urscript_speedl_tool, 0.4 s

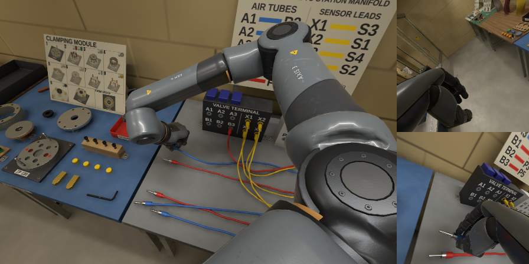R -85 525 410, -7 100 5, 69 1 72, 6, tips 14 35 123, 24 56 126, 6 59 125, -14 43 56. L -542 101 -218, -1 100 0, 99 1 -14, 22, tips 16 -28 124, 25 -66 124, 6 -66 124, -13 -40 66. Base. Head -35 48. Camera 610, 0 74 67, 100 0 0

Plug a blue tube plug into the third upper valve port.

speedl(in_tool([-0.128, -0.009, -0.073, -0.06, -0.03, 0.68]), a=5) # right
rq_move(255) # right
set_thumb([0.000, 0.000, 0.000]) # right
set_index([0.000, 0.000, 0.000]) # right
set_middle([0.000, 0.000, 0.000]) # right
set_ring([0.000, 0.000, 0.000]) # right
speedl(in_tool([0.000, 0.000, 0.000, 0.00, 0.00, 0.00]), a=5) # left
rq_move(196) # left
set_thumb([0.000, 0.000, 0.000]) # left
set_index([0.000, 0.000, 0.000]) # left
set_middle([0.000, 0.000, 0.000]) # left
set_ring([0.000, 0.000, 0.000]) # left
set_base([0.000, 0.000, 0.000])
set_head([0.00, 0.00])
